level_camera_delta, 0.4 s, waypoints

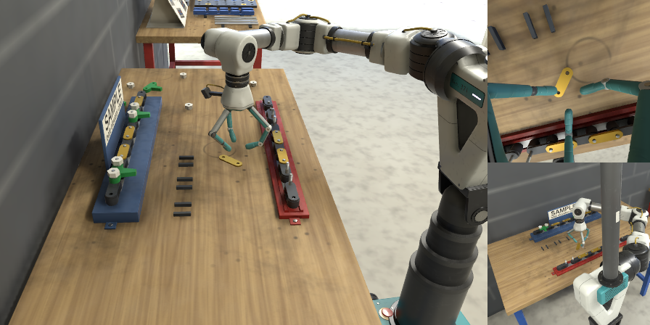R -2 647 1075, 1 100 0, 68 -1 73, 46, tips 0 -30 167, 25 14 167, -26 15 167. Base. Camera 666, 1 53 85, 100 -3 0

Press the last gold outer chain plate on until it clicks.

R486515495501489501499t500500500i500500500m500500500 B500500500
